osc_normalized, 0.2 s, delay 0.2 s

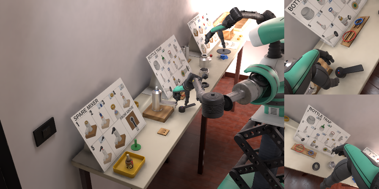R 423 -83 324, 0 0 -100, 100 0 0, 96, tips 15 -12 123, 21 106 124, 4 106 125, -13 107 122, -28 104 102. L 452 226 68, 0 0 -100, -97 26 0, 49, tips 15 -15 124, 24 -79 125, 6 -79 125, -10 -40 66, -21 -39 59. Camera -382 1601 1071, 55 -66 -51, -78 -62 -3

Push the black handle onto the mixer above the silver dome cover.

[0.000, 0.000, 0.000, 0.000, 0.000, 0.000, -1.00, 0.000, 0.000, 0.000, 0.000, 0.000, 0.000, 0.000, 0.000, 0.000, 0.000, 0.000, 0.000, 0.000, 0.000, 0.000, 0.000, 0.000, 0.000, 0.000, 0.000, 0.000, -0.04, 0.000, 0.000, 0.000, 0.000, 0.000, 0.000, 0.000, 0.000, 0.000, 0.000, 0.000, 0.000, 0.000, 0.000, 0.000]
